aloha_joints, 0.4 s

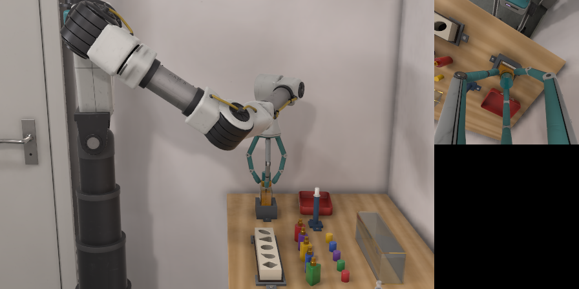R joints 53 8 -62 77 -132 99 155, 500 90 108, 0 0 -100, 16 99 0, 40, tips 0 -26 199, 22 13 199, -23 13 200. Torso joints 498. Base. Camera 154 -1586 684, 11 96 -26, 99 -12 0
[0.917, 0.134, -1.076, 1.340, -2.301, 1.734, 2.703, 0.23, 0.000, -0.026, 0.199, 0.022, 0.013, 0.199, -0.023, 0.013, 0.200, 0.498, 0.000, 0.000, 0.000]

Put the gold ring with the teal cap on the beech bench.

[0.921, 0.135, -1.082, 1.336, -2.293, 1.730, 2.664, 0.15, 0.000, -0.020, 0.199, 0.016, 0.009, 0.199, -0.017, 0.009, 0.199, 0.498, 0.000, 0.000, 0.000]
